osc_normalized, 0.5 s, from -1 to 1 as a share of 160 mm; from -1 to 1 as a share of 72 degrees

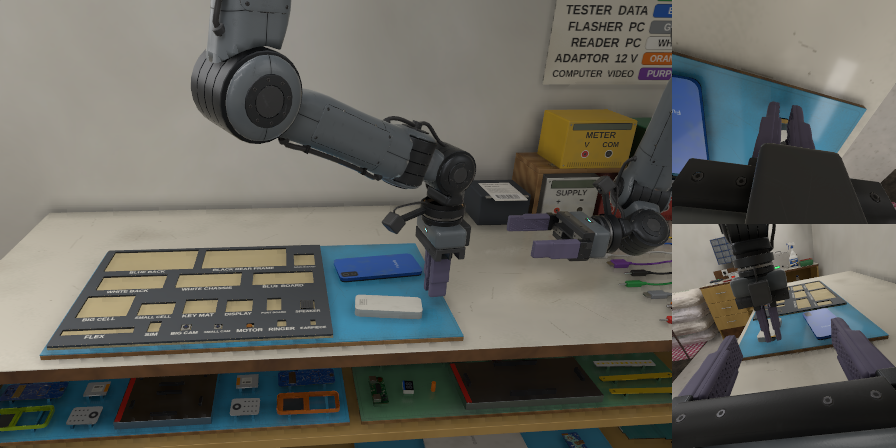R 86 -206 115, 37 93 0, 93 -37 0, 94. L 112 -39 43, 0 -1 -100, -96 28 0, 11. Base. Camera -499 472 499, 81 -42 -40, -46 -89 1

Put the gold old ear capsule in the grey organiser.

[0.000, 0.000, 0.000, 0.000, 0.000, 0.000, -1.00, 0.084, 0.683, -0.005, -0.002, -0.001, -0.048, 0.80, 0.000, 0.000, 0.000]
